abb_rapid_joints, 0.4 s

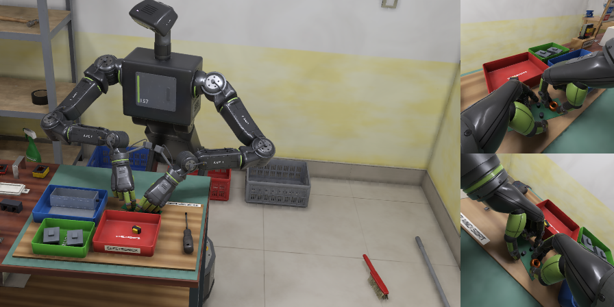R joints 63 21 -75 102 41 -72 56, 478 43 27, -6 10 -99, 91 42 -1, 15, tips 14 32 124, 23 61 126, 6 64 125, -10 43 56, -22 42 51. L joints 44 48 -59 112 50 -47 64, 484 82 27, -6 -57 -82, -99 11 0, 28, tips 15 -17 124, 15 -77 125, 6 -43 74, -10 -40 66, -22 -39 59. Torso joints 408. Base. Camera 1926 640 1165, -85 -15 -51, -22 97 7
T_ROB_R: MoveAbsJ [63.1,20.6,-75.2,102.5,40.8,-72.2,56.0], vmax, fine, tool0;
T_ROB_R: g_MoveTo 15.5;
T_ROB_R: Set_thumb [14.1,32.5,123.8];
T_ROB_R: Set_index [23.0,61.4,125.5];
T_ROB_R: Set_middle [6.5,64.5,125.1];
T_ROB_R: Set_ring [-10.0,43.2,55.7];
T_ROB_R: Set_little [-22.2,42.1,51.2];
T_ROB_L: MoveAbsJ [44.4,47.8,-58.5,111.7,50.3,-47.4,63.7], vmax, fine, tool0;
T_ROB_L: g_MoveTo 27.9;
T_ROB_L: Set_thumb [14.9,-17.1,124.5];
T_ROB_L: Set_index [14.7,-76.7,125.5];
T_ROB_L: Set_middle [6.4,-43.1,74.0];
T_ROB_L: Set_ring [-9.5,-40.2,65.7];
T_ROB_L: Set_little [-21.6,-39.4,59.4];
Set_torso [408.0];
Set_base [0.0,0.0,0.0];

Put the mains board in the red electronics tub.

T_ROB_R: g_MoveTo 0.0;
T_ROB_R: Set_thumb [20.1,65.6,107.9];
T_ROB_R: Set_index [20.3,42.6,117.6];
T_ROB_R: Set_middle [5.5,46.1,116.5];
T_ROB_R: Set_ring [-10.2,42.5,55.8];
T_ROB_R: Set_little [-21.6,41.7,51.2];
T_ROB_L: MoveAbsJ [44.4,47.8,-58.5,111.8,50.3,-47.4,63.8], vmax, fine, tool0;
T_ROB_L: g_MoveTo 17.9;
T_ROB_L: Set_thumb [15.0,-25.3,124.5];
T_ROB_L: Set_index [14.7,-72.2,125.6];
T_ROB_L: Set_middle [6.2,-43.2,73.9];
T_ROB_L: Set_ring [-9.5,-40.2,65.8];
T_ROB_L: Set_little [-21.4,-39.5,59.1];
